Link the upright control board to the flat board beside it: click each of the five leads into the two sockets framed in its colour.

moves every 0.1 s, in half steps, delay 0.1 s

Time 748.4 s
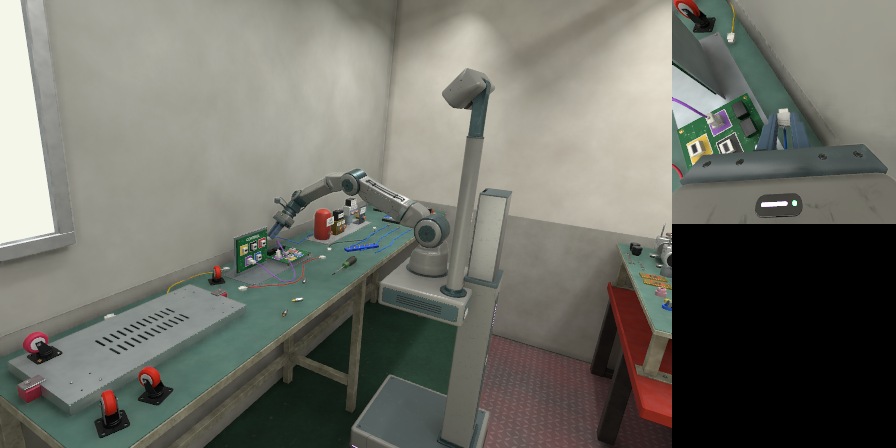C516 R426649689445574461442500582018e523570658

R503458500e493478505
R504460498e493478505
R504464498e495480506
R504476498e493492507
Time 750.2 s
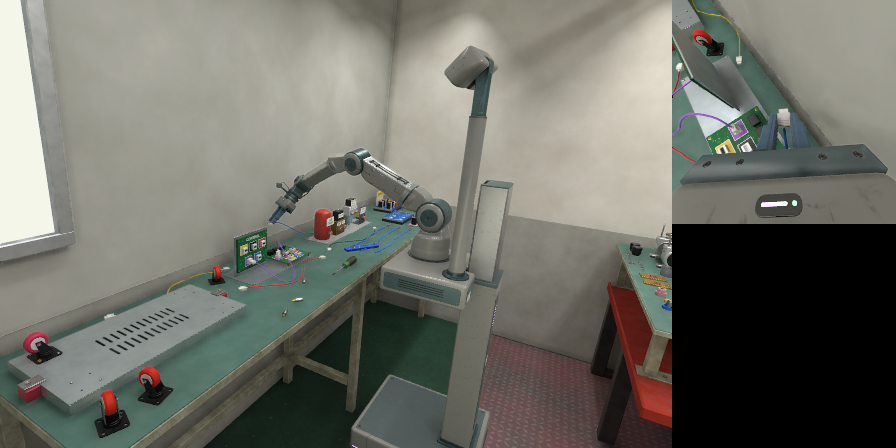C516 R429628687441574468452500588018e528543652

R530396470500538500500
R531394466500540500500
R532396465499540501500
R534408460499540501500
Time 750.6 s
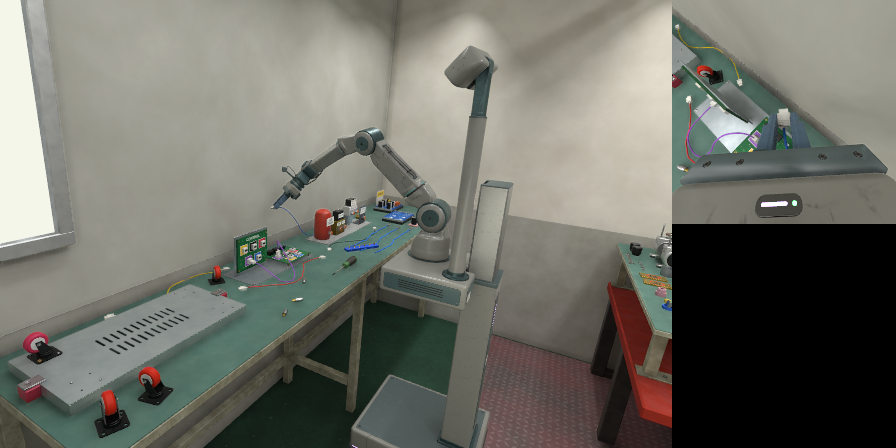C516 R434607681434574484477500597018e539523637

R538424453500538500500
R545448441500536500500
R552468431501536501500
R559492421501536501500
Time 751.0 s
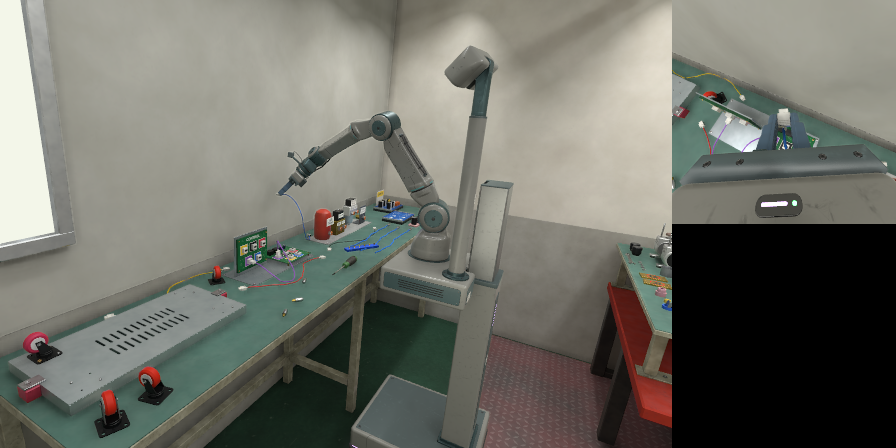C516 R442593670432573503504500600018e552509621

R561508415500534500500
R562520408499530501500
R561522409499528501500
R556522424500524500500
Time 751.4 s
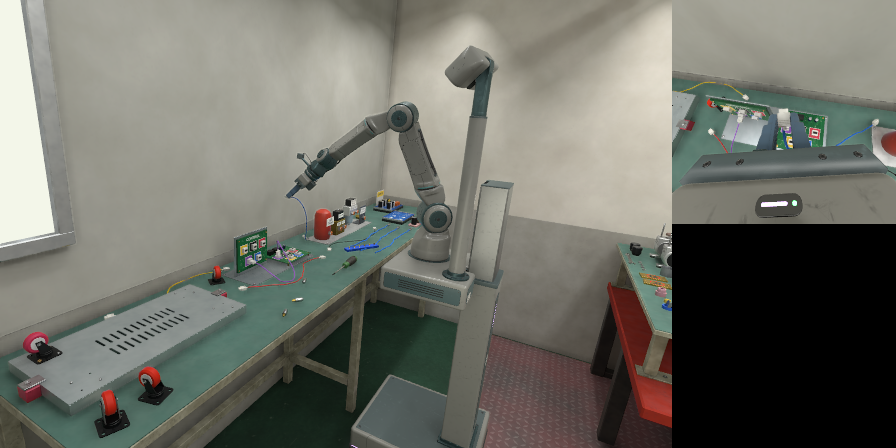C516 R455595652434573519527500596018e564503608

R545520438499520499500
R539520449499518499500
R539518454497516500500
R542518457499516501500
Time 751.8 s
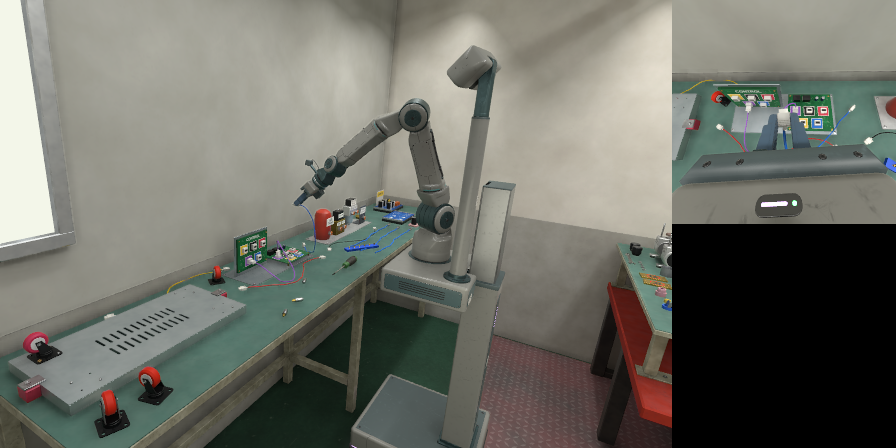C516 R464598637438573528541499591018e568503594

R546520450499516501500
R548522430500518500500
R549524420501520499500e520576315
R532528426503518500500e509592321
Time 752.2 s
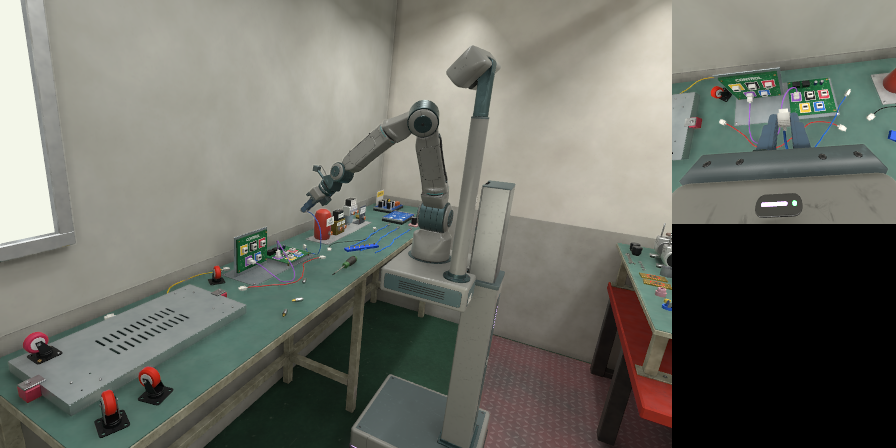C516 R474602626442573535552500585018e573510569

R509532446501514501500e492596355
R478544483499508501500e459586403
R451552504e432572446
R427556517500496500500e408544500
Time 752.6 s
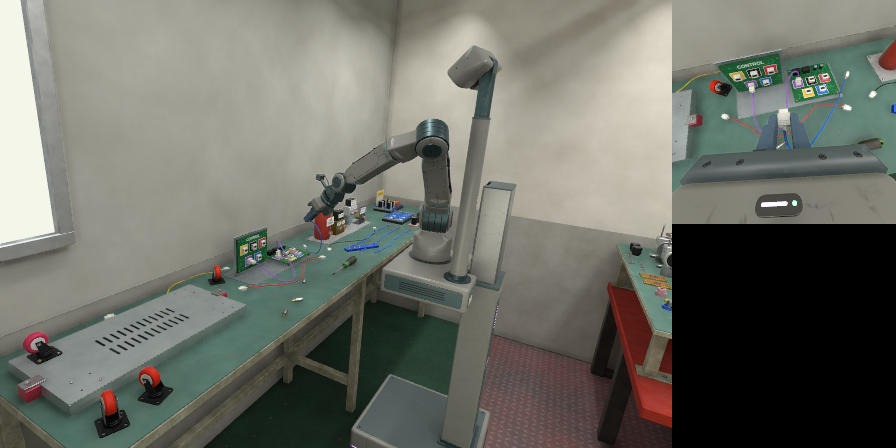C516 R473609617444572541559500581018e567523552

R413560527500490500500e397520544
R410560537500488500500e395516564
R412562537500488500500e399550530
R419568532501488501500
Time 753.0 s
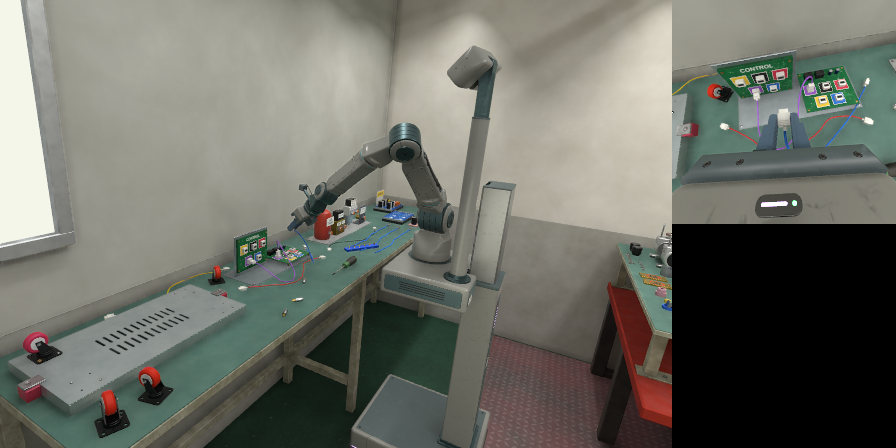C516 R455620621443573538555500584018e547526564

R429578524501486501500
R442584522501488501500
R454590523
R467590518499496501500
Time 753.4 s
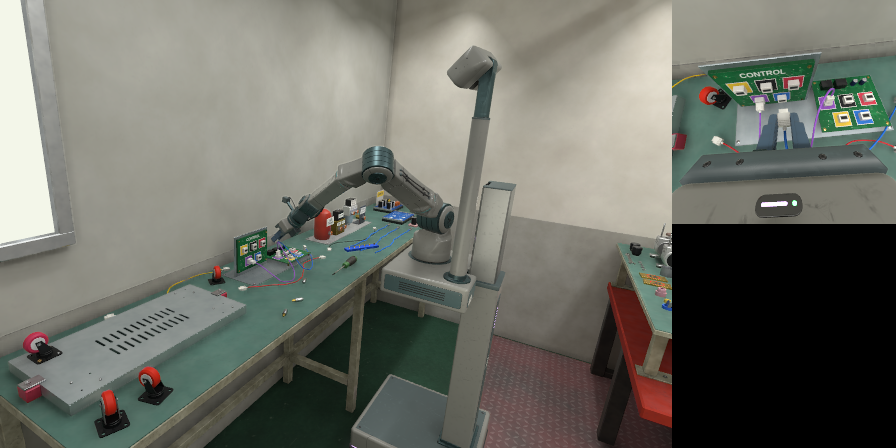C516 R440637626439572534548499588018e530549558

R475584512
R482566511
R484548512
R488530510
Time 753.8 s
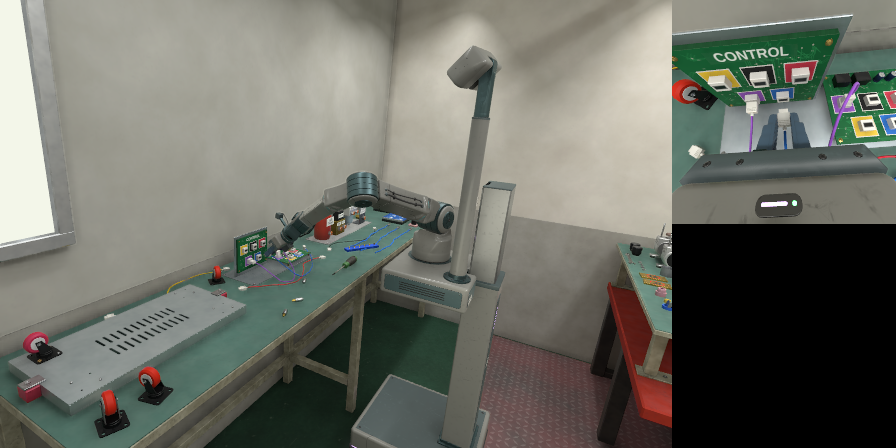C516 R435652628439572533547500588018e523564558

R492518509
hold
R500502503
hold
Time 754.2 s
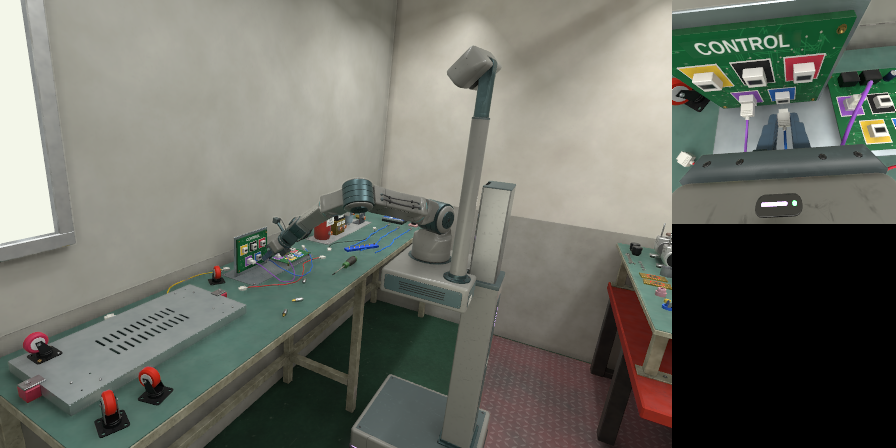C516 R433655629439572533547500588018e521566559

hold
hold
R503502503
hold
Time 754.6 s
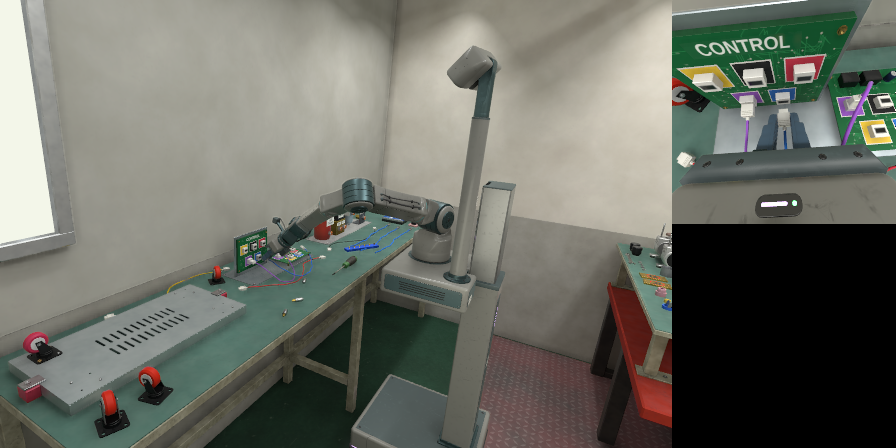C516 R433655629439572533547500588018e521566559

R503504506
hold
hold
hold
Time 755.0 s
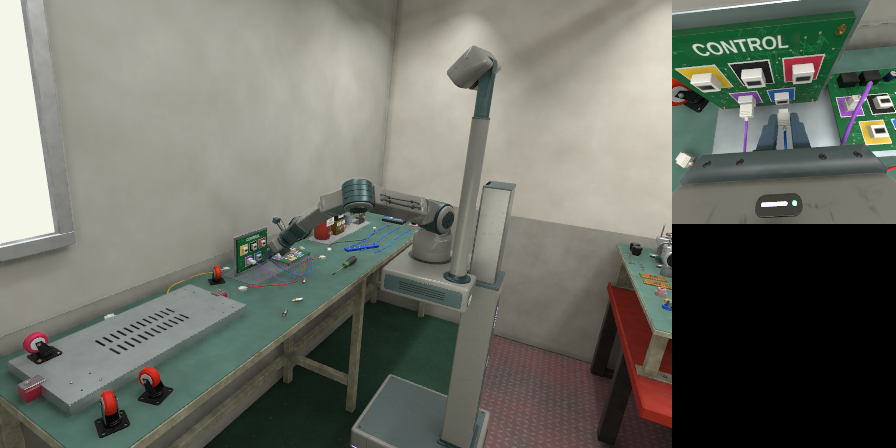C516 R433655630439572533547500588018e521566559

hold
hold
hold
hold
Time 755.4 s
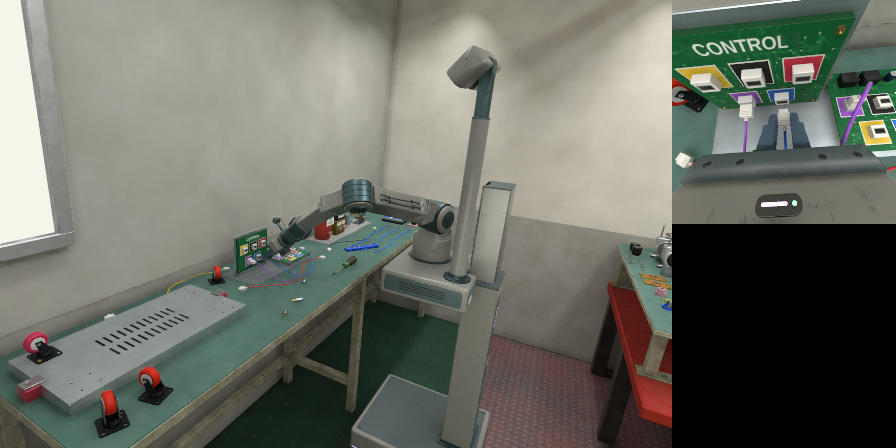C516 R433655630439572533547500588018e521566559

hold
hold
hold
hold
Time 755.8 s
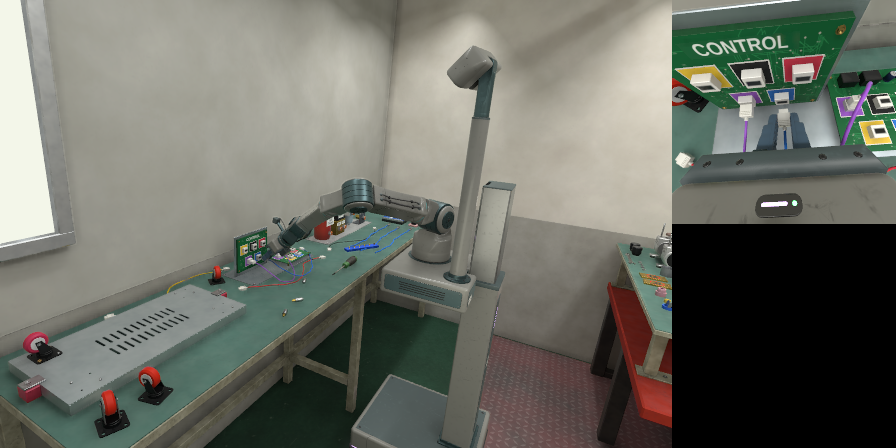C516 R433655630439572533547500588018e521566559

hold
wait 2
R499504504
R496504504e499502501
R490504508499498499500e495500509
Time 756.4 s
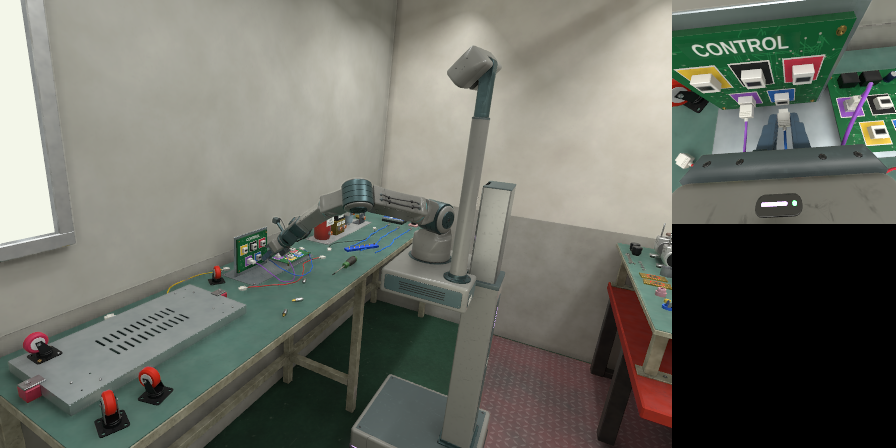C516 R432656630439572533547500588018e521566560

R488502510
R486502512
R485502511
R481502512
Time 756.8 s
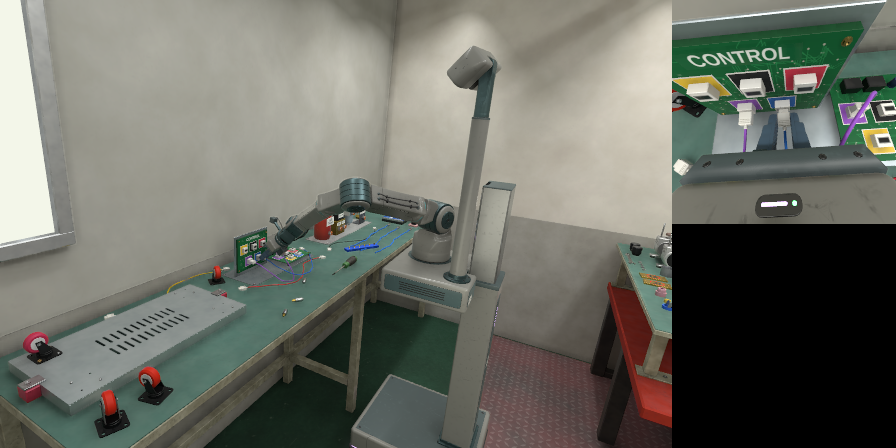C516 R429656631439573532546500589018e519566563

R474502517
R477502517
R475502515
hold
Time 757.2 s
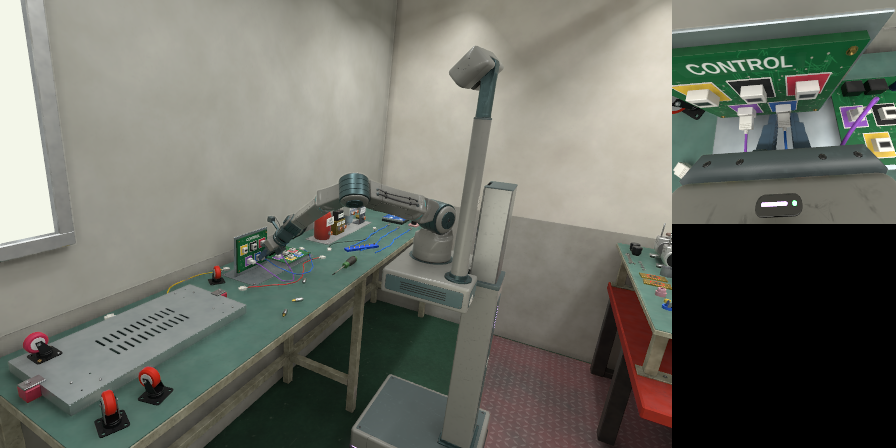C516 R428655632440574531546500589018e517563567

R481504515
R486504512
R493504507
R502504504
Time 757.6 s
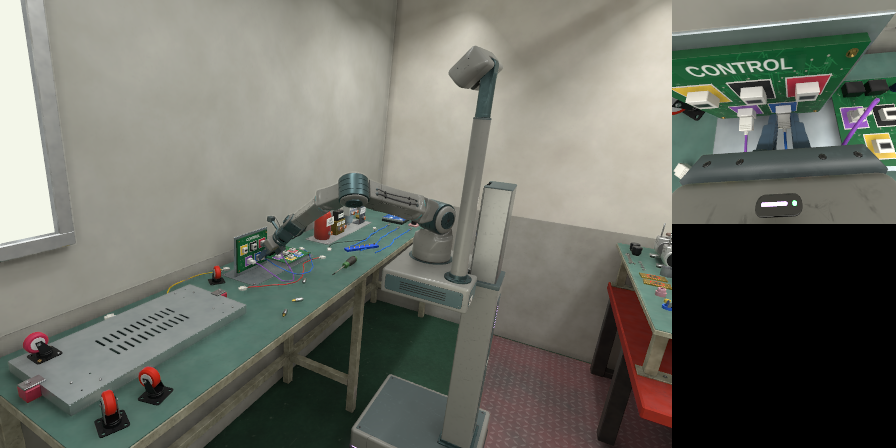C516 R428655632440574531546500589018e517564567

R506504503
R507504501
hold
hold
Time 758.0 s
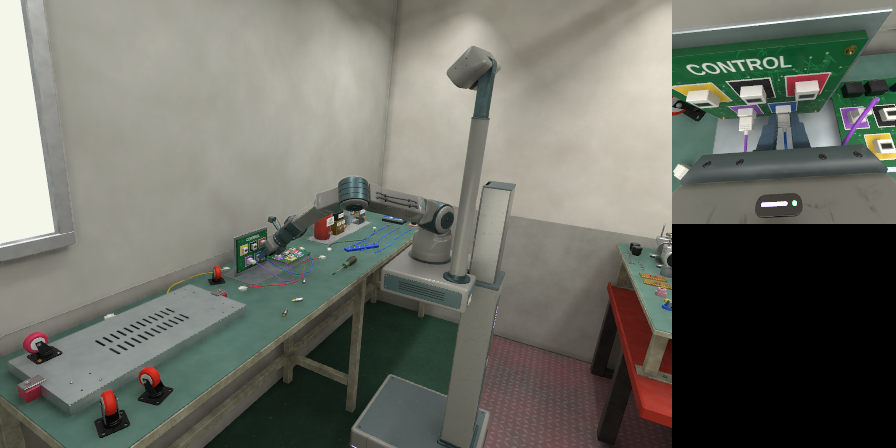C516 R428655632438572531546501589018e518566564

R506502503501500499510
R507502501
hold
hold
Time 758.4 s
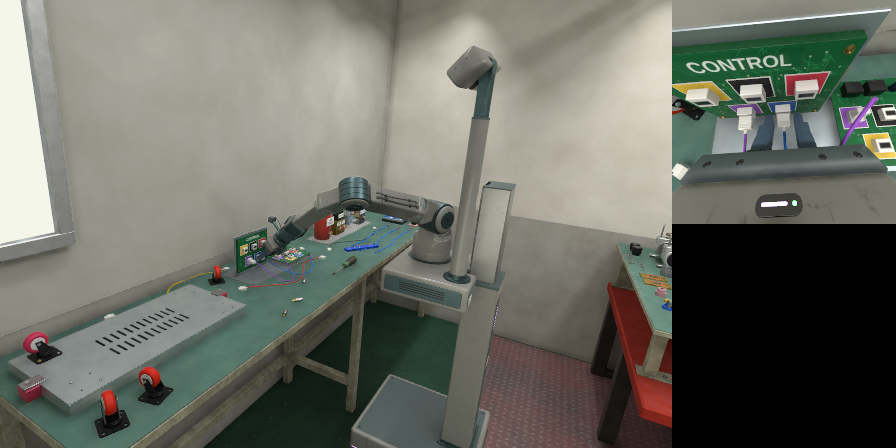C516 R428655632439572532546500589028e518566564

hold
hold
R506500503
R510496501
R520482493e515480487
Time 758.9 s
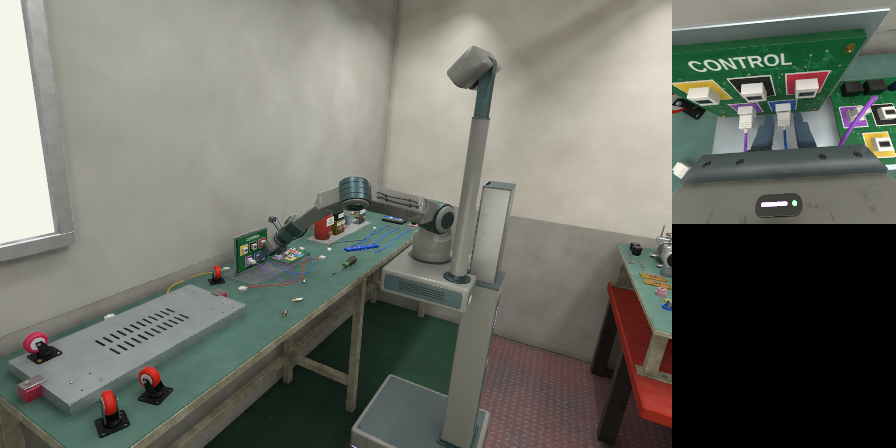C516 R429655632439572532546500589028e519565564

R528464487e526462480
R536442484e536440481
R542426487499500499500e545420489
R542418495497494497500
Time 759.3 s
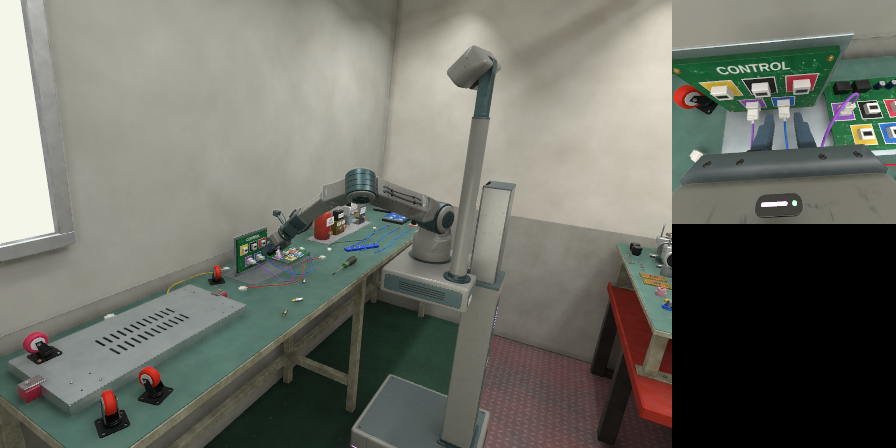C516 R435644628439573532546500589028e525554560

R543418509497486494505
R547436535497474489500
R554454557495462485500
R560476577496452480500e489460577
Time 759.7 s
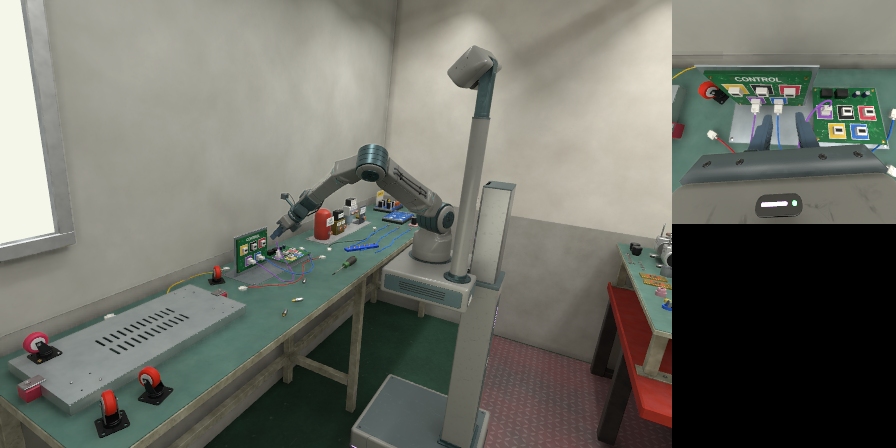C516 R444629634439577520530499596033e531537570

R563490588495444479500e476476589
R565500592498438479500e468492595
R568502595499436480500e468500598
R568504595501436482500e470508598
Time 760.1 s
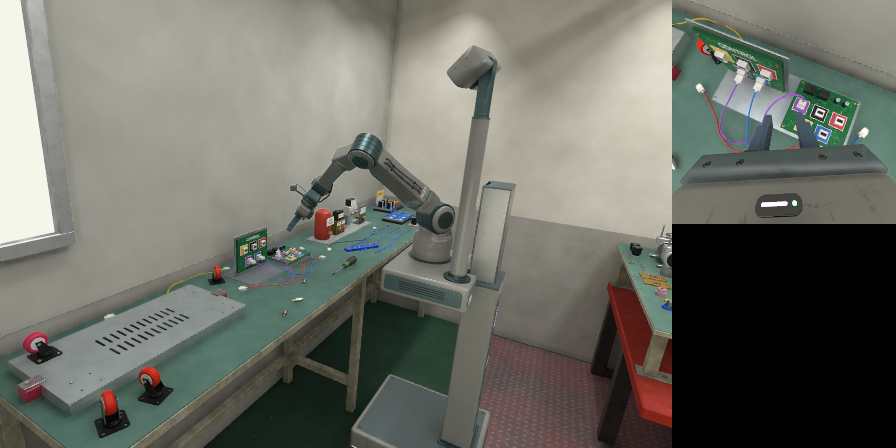C516 R457627652448585494487499599033e525534591

R568504595504438484500e475514596
R568504595505436488500e479518594
R569502596502436491500e483522596
R569504596501436496500e487528597
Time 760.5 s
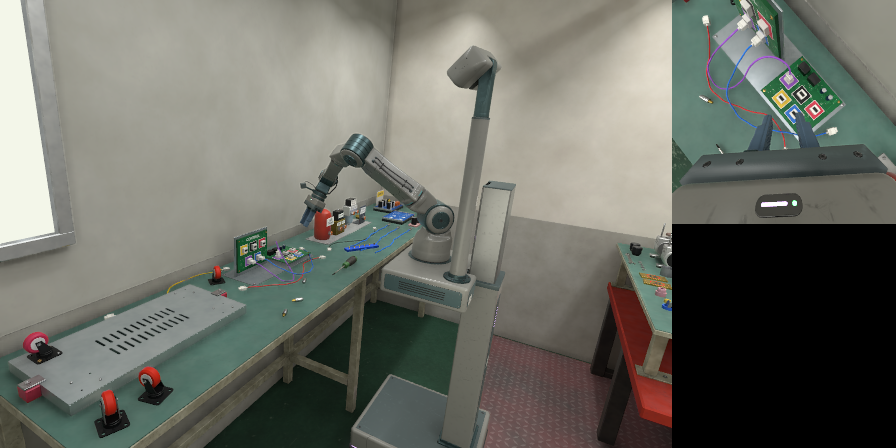C516 R471627672463590476445499583033e520537615

R567512596500436497500e493532597
R565522592500438500500e496540596
R562534586499442501500e497548592
R559554575496446502500e497560589
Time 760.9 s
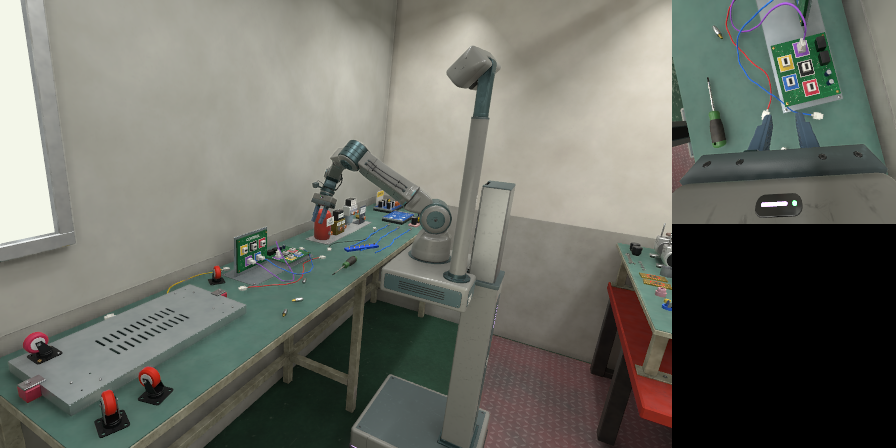C516 R484631692477589461414500552033e519546637

R554568566496450502500e498570585
R548578552496456502500e501580582
R541578538497464503500e502584575
R533578535497472503500
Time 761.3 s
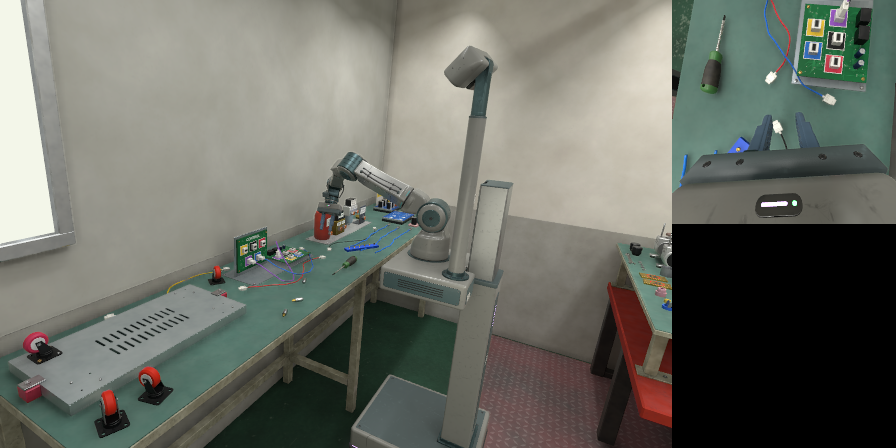C516 R493647705489587452403500522033e520560654

R525572529499480501500
R515552513500488500500
R507532501
R504516498500498500500
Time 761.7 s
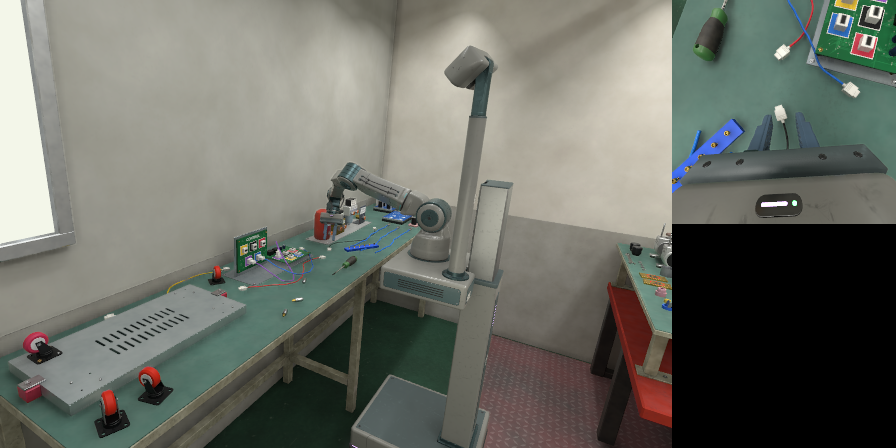C516 R496658708494587451401500512033e520568660

R503510500
hold
hold
hold
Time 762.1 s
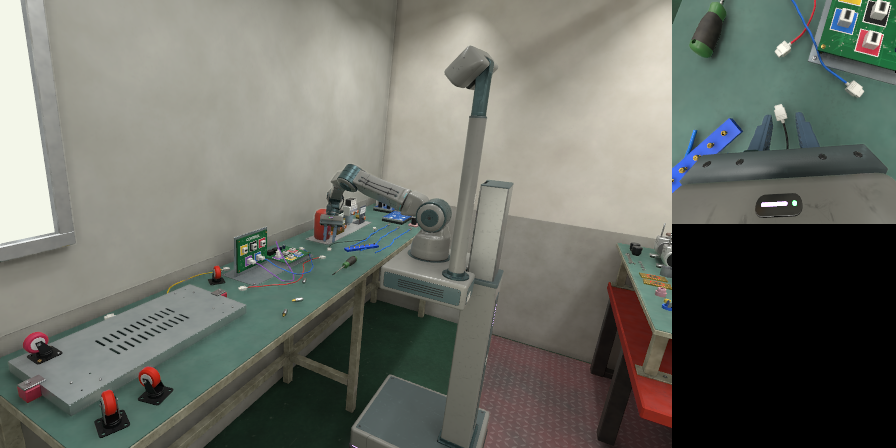C516 R496659709494587450401500512033e520569660

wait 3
R501500496
hold
R503500497
hold
hold
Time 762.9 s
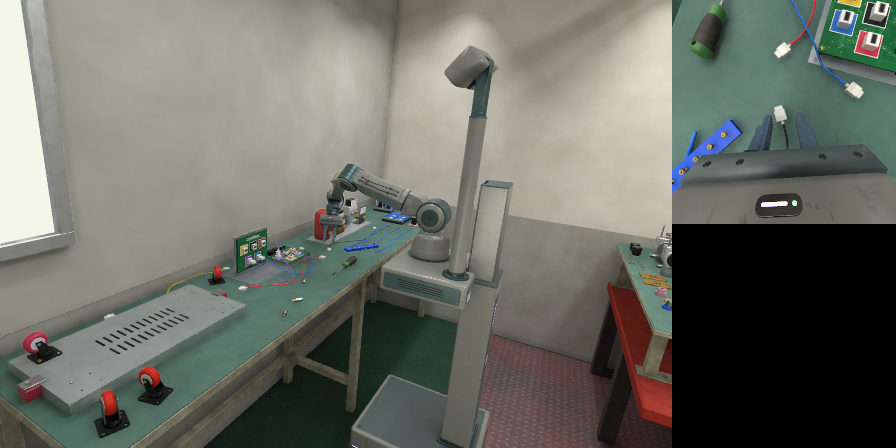C516 R496659708494587450401500512033e520569660

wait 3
R503504497
R504508496
R507518490
R508528488
R507534490
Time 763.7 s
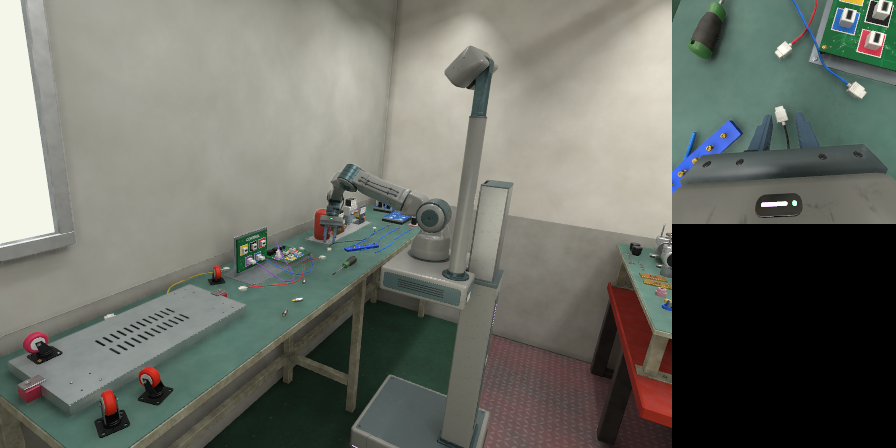C516 R496661707494587450401500512033e519570659

R505532491
R503524494e494530503
R500514497
R497506500
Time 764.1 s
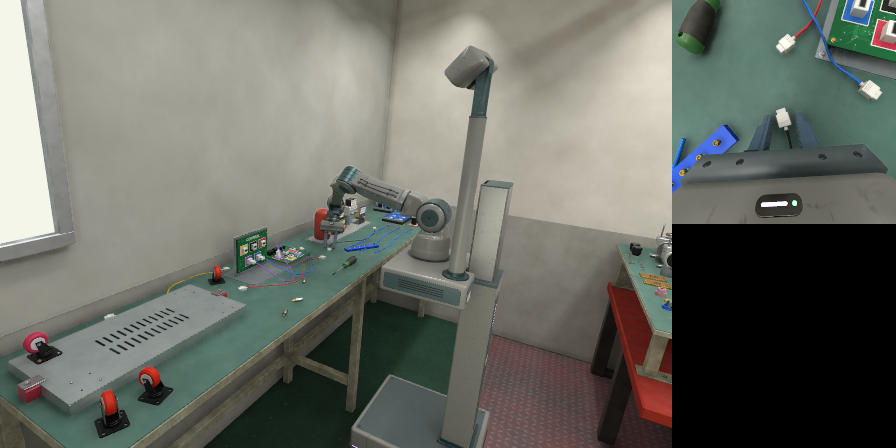C516 R497667706494587450401500512033e518573659

hold
hold
R501500499
R501500499500500500467
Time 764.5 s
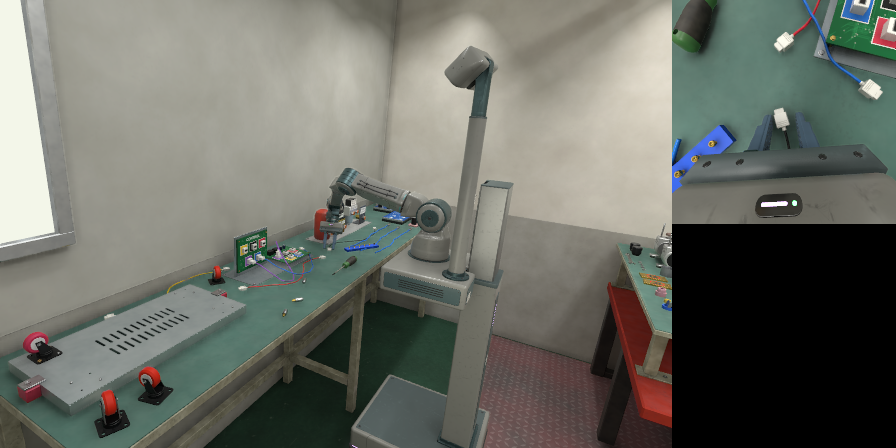C516 R496667706494587450401500512033e518573659

hold
hold
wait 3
R501498499
R503492497
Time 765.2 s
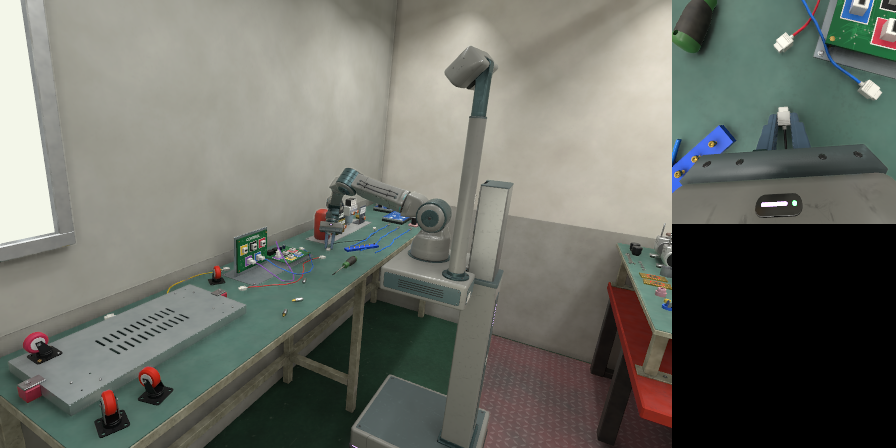C516 R496667706494587450401500512017e518573659

R504480493
R502464489500502500500
R496446480499508501500
R493432472494516503500
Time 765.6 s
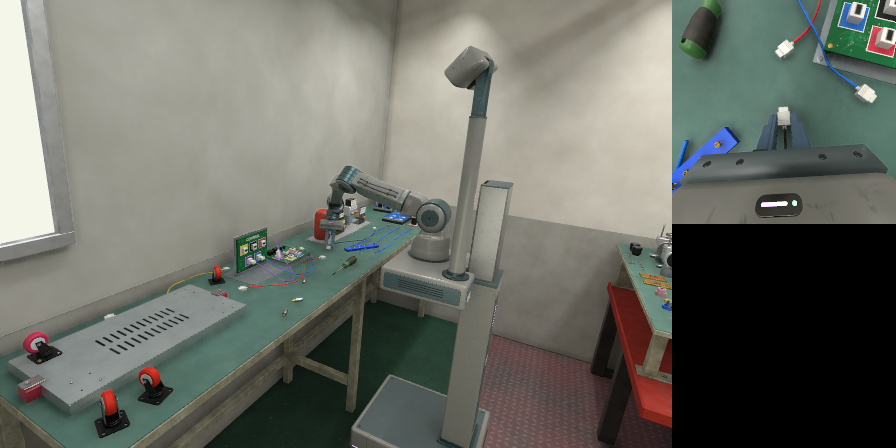C516 R496662704493587450401500513017e518567656

R484428461489526503500e502456477
R472432453486536503500e502456472
R462446444483548506500e503456467
R456454438482556511500e505452462
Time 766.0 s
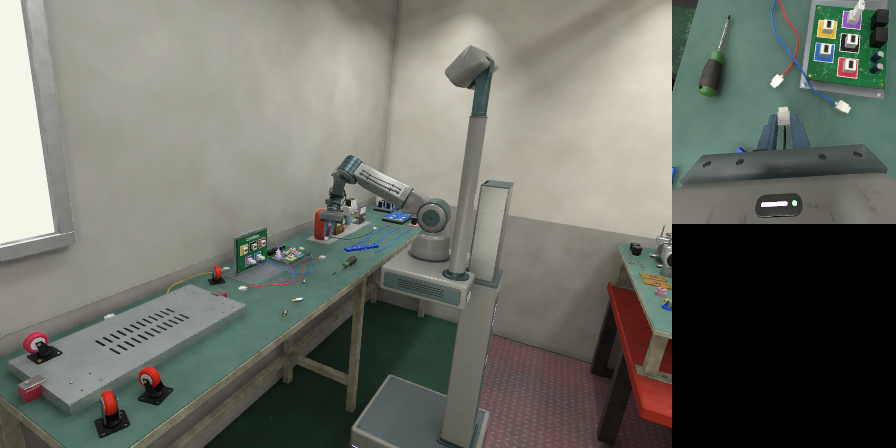C516 R491647696481583447406500534017e519555649

R453458436484562512500e506446454
R449458434484564512500e507442444
R447454433486566512500e511436432
R446450432491566513500e517432416
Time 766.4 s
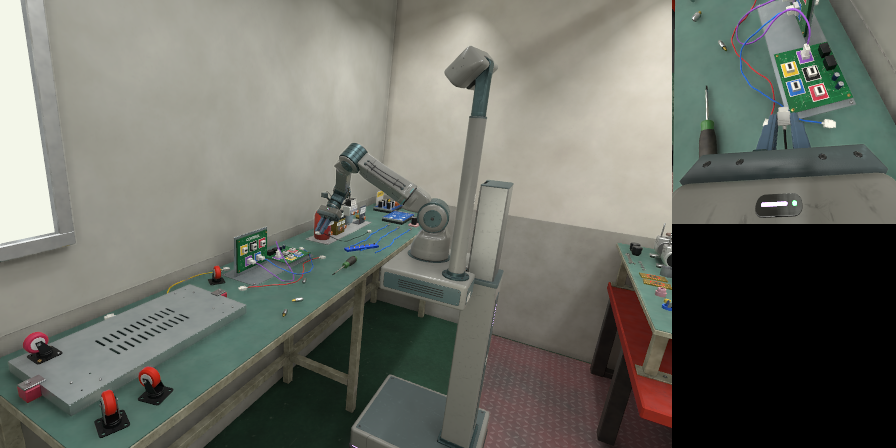C516 R481639682452574453430500571017e522541637

R446446432495566512500e525430404
R447446430496566507500e532432394
R447450430497566503500e539438386
R446458429499568501500
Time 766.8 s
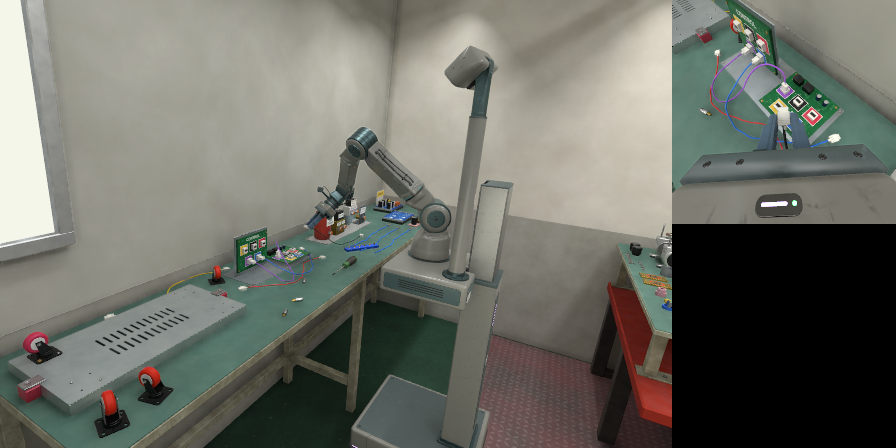C516 R469627668431569478470500595017e530525615

R446472429500568497500
R446484426500566494500
R444498427500560492500
R445510433498552490500
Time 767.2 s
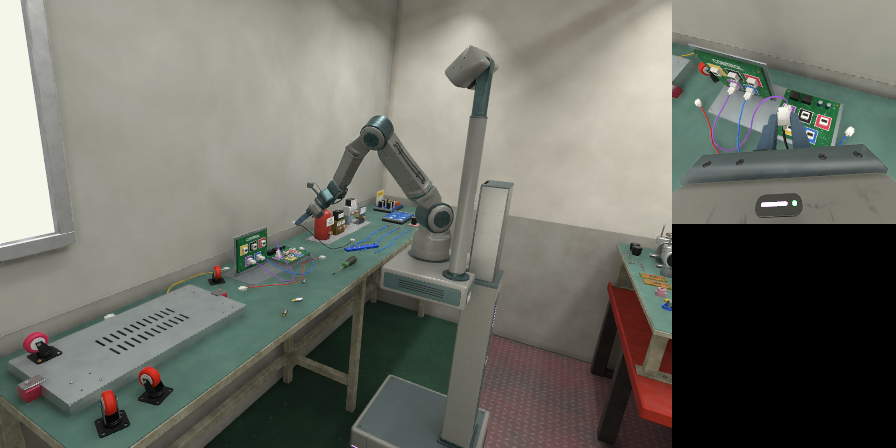C516 R458622652430571512517501599017e539519594

R454518450497538489500
R466518469495524490500
R471516484495516493500
R473514473497510492500
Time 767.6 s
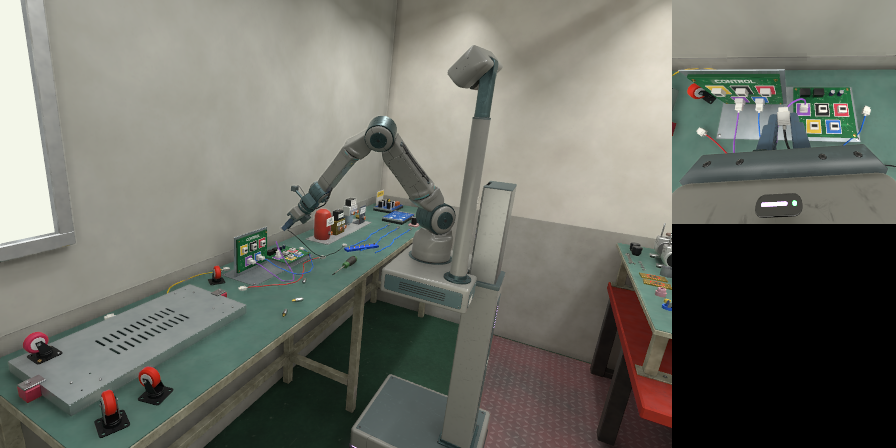C516 R449625641441576526541500591017e539518597

R471512460497504492500
R473506459497502492500
R474514457494500489500
R464526451491500486500
